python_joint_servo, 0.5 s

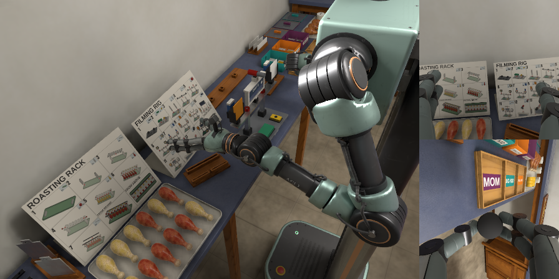R joints -8 31 80 -23 -78 100, 348 -635 129, -3 -80 -60, 0 -60 80, 24, tips 0 -22 145, 12 21 146, -12 20 146. L joints -36 10 139 0 -23 92, 452 237 383, 98 -7 -18, -9 -99 -11, 126, tips 0 75 145, 12 -74 147, -12 -74 147. Torso joints 930. Base. Camera -8 746 1000, 43 -57 -69, -85 -51 -11
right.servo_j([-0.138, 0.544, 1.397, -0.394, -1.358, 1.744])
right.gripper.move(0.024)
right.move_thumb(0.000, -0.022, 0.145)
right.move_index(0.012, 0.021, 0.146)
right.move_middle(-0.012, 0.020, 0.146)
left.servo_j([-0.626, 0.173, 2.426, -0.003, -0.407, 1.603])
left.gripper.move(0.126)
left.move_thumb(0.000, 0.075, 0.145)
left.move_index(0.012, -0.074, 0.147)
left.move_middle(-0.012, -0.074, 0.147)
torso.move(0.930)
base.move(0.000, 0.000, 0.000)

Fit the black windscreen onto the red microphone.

right.servo_j([-0.094, 0.374, 1.321, -0.881, -1.423, 1.314])
right.gripper.move(0.009)
right.move_thumb(0.000, -0.011, 0.141)
right.move_index(0.012, 0.013, 0.144)
right.move_middle(-0.012, 0.011, 0.144)
